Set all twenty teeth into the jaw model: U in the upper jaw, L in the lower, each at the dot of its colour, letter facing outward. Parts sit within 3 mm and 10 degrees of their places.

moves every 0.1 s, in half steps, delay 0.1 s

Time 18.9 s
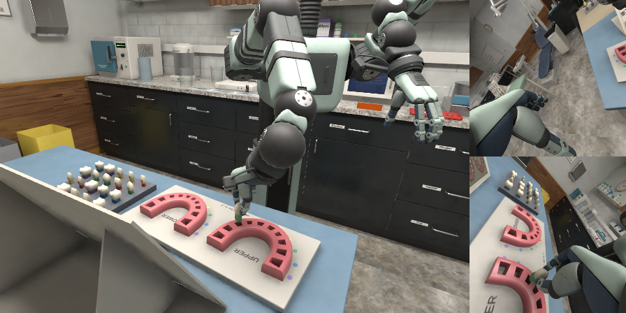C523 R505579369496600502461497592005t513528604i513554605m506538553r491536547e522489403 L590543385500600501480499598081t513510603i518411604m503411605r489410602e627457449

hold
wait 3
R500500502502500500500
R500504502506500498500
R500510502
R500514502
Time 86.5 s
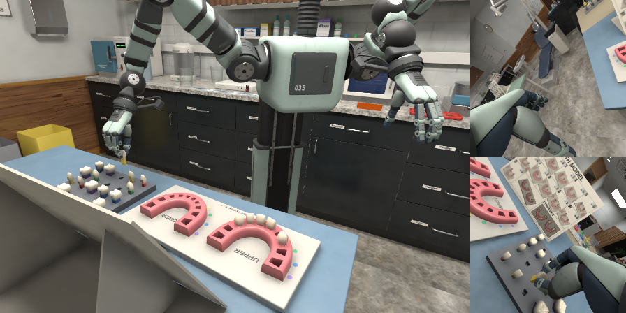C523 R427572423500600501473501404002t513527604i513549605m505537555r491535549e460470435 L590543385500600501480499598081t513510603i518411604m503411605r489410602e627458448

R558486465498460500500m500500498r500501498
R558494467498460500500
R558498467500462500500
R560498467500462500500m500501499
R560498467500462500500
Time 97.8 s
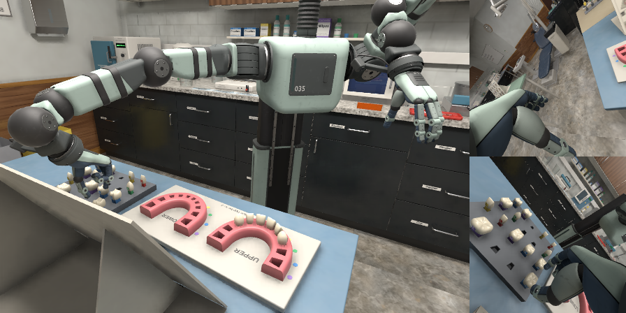C523 R423582387499600500548500588021t513516604i513562605m505537562r492534555e454517419 L590543385500600501480499598081t513510603i518411604m503411605r489410602e628458449

R502530504
R502522504
R502514504
hold
hold
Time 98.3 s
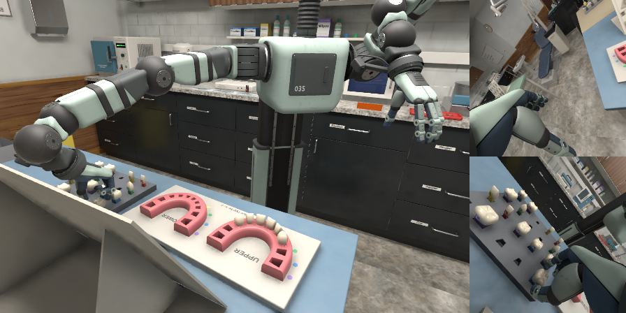C523 R423589387499600501548500588021t513516604i513562605m505537562r492534555e454521419 L590543385500600501480499598081t513510603i518411604m503411605r489410602e628458449

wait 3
Rt500502500i500497500
Rt500504501i500495500
hold
Rt500504500i500495500
Rt500505500i500495500
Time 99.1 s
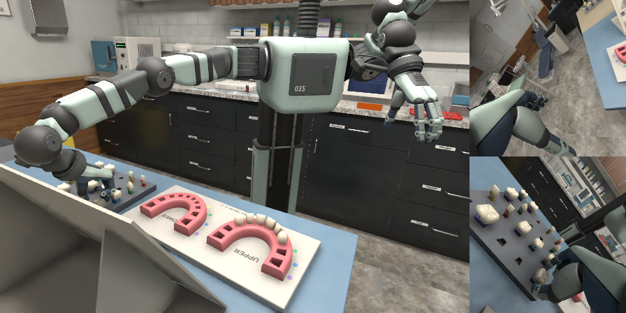C523 R423589387499600500548500588015t513519605i513558605m505537562r492534555e454521419 L590543385500600501480499598081t513510603i518411604m503411605r489410602e628458449

Rt500505500i500495500
Rt500501500i500499500
Rt500506498i501494498m500500499r500500499
Rt501511496i502488496m500500497r500500497
Rt501514496i502486496
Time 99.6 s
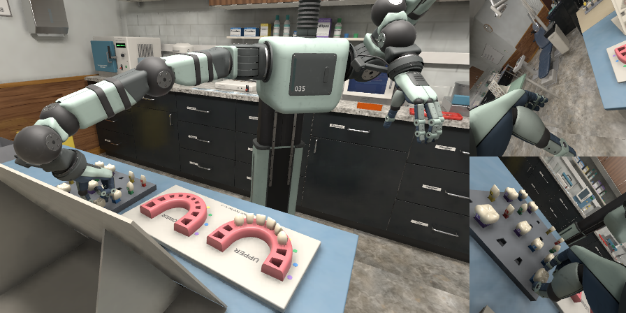C523 R423589387499600500548500588011t513522604i513555605m505537561r492534554e454521419 L590543385500600501480499598081t513510603i518411604m503411605r489410602e628458449

R504490504m500500497
R504474504t501514497i502487496m500500497r500500498
R506456504500508500500r500500498
R512440504500518500500m500500497r500500498
R522434500500526500500
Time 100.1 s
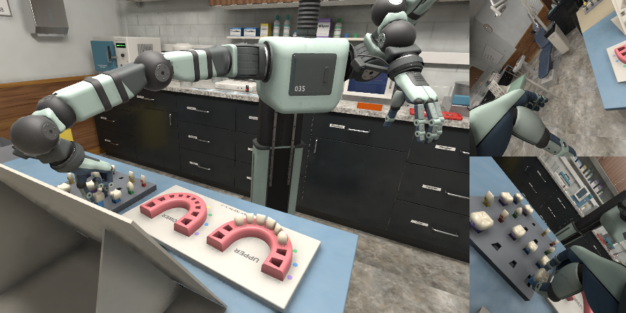C523 R424581386499600500553500585011t513522604i514555605m506537557r492534551e453515420 L590543385500600501480499598081t513510603i518411604m503411605r489410602e628458449

R534442496500534500500t501514496m500500498r500500498
R546456492500538500500m500500498
R554470489500538500500
R556480489500536500500m500500498r500501498
R558488489500538500500
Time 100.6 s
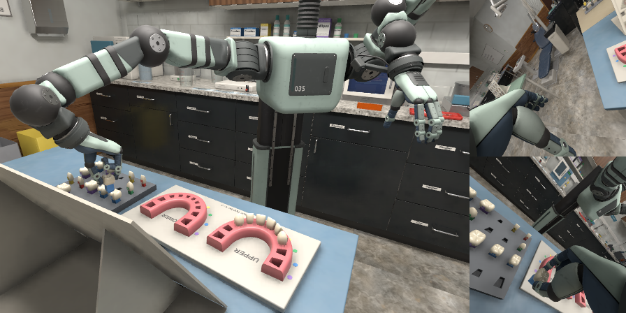C523 R435571383499600500578500563010t513523604i514555605m506537554r492534549e452503423 L590543385500600501480499598081t513510603i518411604m503411605r489410602e628458449

R558494489500538500500
R560496489500538500500
R560496487500538500500m500501499r500501499
R560496487498538500500
R558498487498536500500
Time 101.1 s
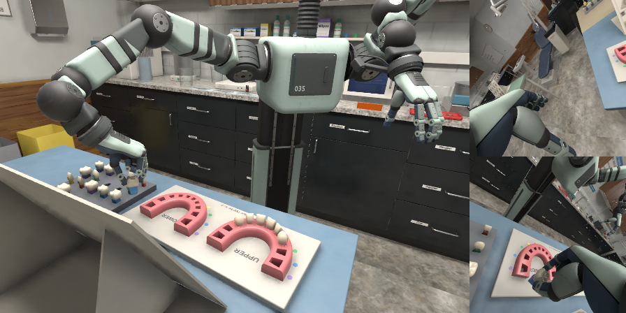C523 R449570380499600501594501535011t513523604i514555605m506538553r491535547e454494423 L590543385500600501480499598081t513510603i518411604m503411605r489410602e628458449

R558498489500536500500
R558498487500538498500
R558496487498538498500
R558496487500538500500
R558496489500536500500
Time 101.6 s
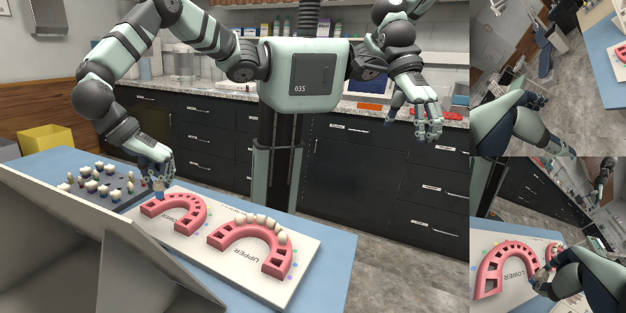C523 R465570375499600501600501497011t513523604i514555605m506538552r491536546e462481423 L590543385500600501480499598081t513510603i518411604m503411605r489410602e628458449

R558498487500536500500
R558498487498538500500
R558498487498538500500t502514496
R558496487500538500500
R558498487500536500500
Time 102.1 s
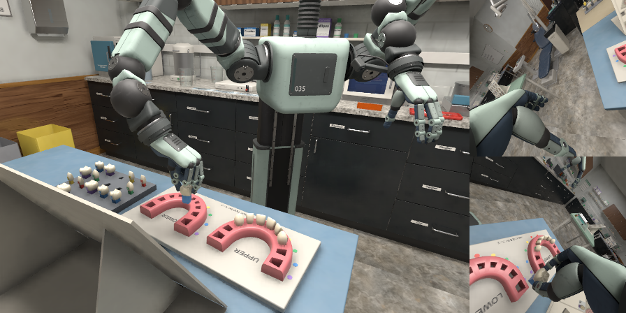C523 R479570371500600501594501466011t513523604i514555605m506538552r491536546e467475423 L590543385500600501480499598081t513510603i518411604m503411605r489410602e627458449

R558498487500536500500
R560500487500538500500
R564504485498538500500
R558516487498534500500
R544530492500526500500
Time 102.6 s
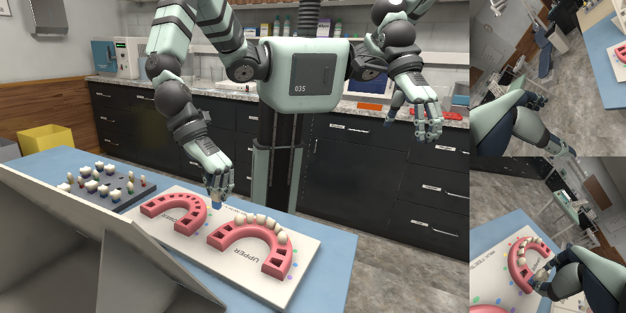C523 R495571367500600500577500436011t513523604i514555605m506538552r491536546e475469423 L590543385500600501480499598081t513510603i518411604m503411605r489410602e627458449

R526536496500518500500
R510530500
R502522502
R500514504
R502506504
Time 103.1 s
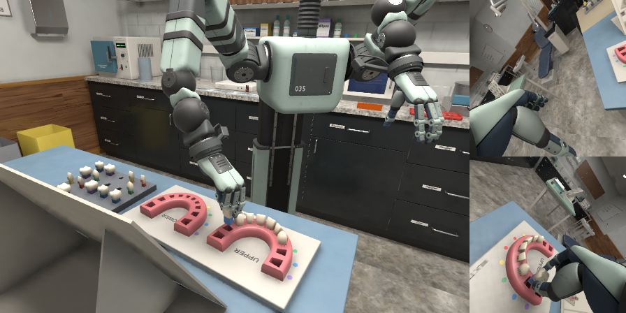C523 R499579366500600500570500428011t513523604i514555605m506538552r491536546e478473418 L590543385500600501480499598081t513510603i518411604m503411605r489410602e627458449

hold
hold
hold
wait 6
R500498500
hold
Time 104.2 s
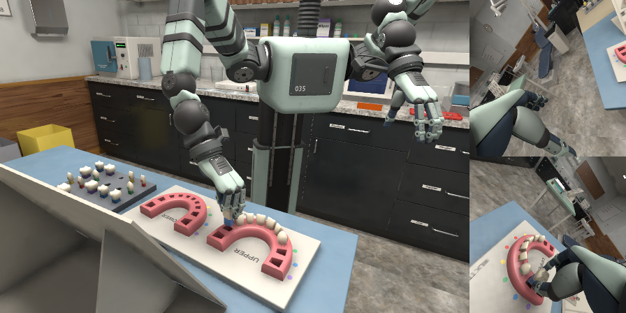C523 R499580365500600500570500428011t513523604i514555605m506538552r491536546e478473417 L590543385500600501480499598081t513510603i518411604m503411605r489410602e627458449

hold
hold
R500502502
R498504500498498500500
R498508500
R500512500t503514496i501487496
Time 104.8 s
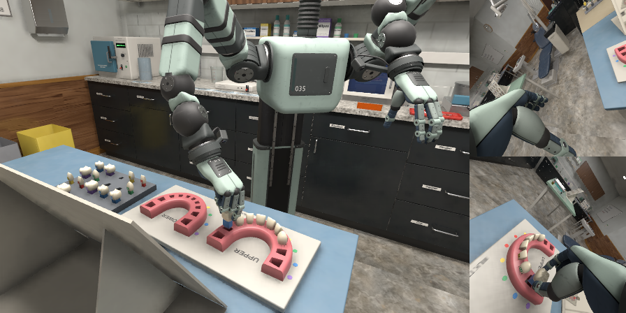C523 R499581365500600500570500429011t513523604i514555605m506538552r491536546e478474417 L590543385500600501480499598081t513510603i518411604m503411605r489410602e627458449

R502516502
R502518502
R502518502
R502516502
R500508502
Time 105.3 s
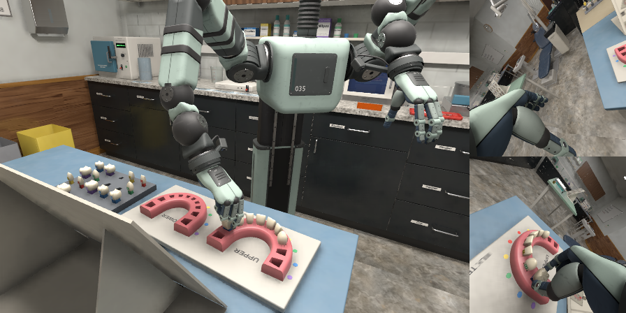C523 R499586365500600500570500429011t515522604i513554605m506538552r491536546e477478415 L590543385500600501480499598081t513510603i518411604m503411605r489410602e627458449

R500504502t500514496
hold
hold
hold
Rt500507498i501493498
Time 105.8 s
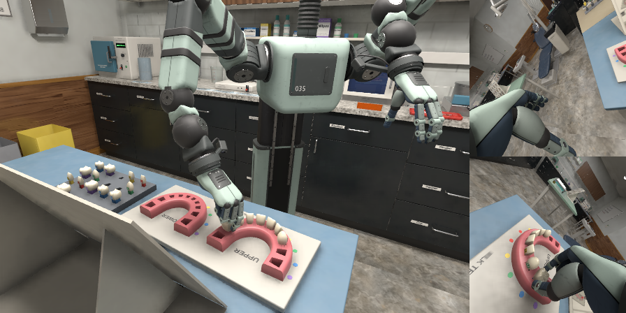C523 R499587365500600500570500429011t515523604i513554605m506538552r491536546e477479414 L590543385500600501480499598081t513510603i518411604m503411605r489410602e627458449

Rt501500500i500499500
Rt500499500i500501500
hold
Rt500499500i500501500
Ri500501500
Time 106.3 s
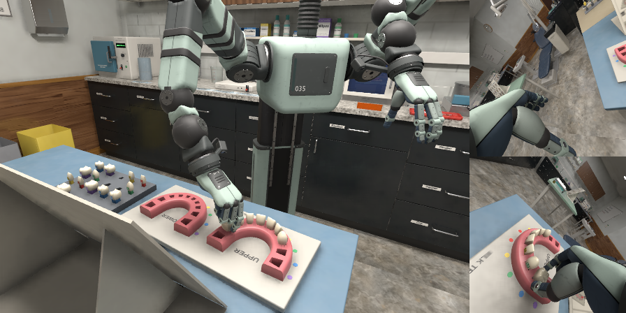C523 R499587365500600500570500429014t515521605i513556605m506538552r491536546e477479414 L590543385500600501480499598081t513510603i518411604m503411605r489410602e627458449

Rt500495500i500505500
Rt499494500i500507500m500499504r500499504
Rt498496500m500499505
Rt498498500m500500505r500499504
Rm500500505r500499505
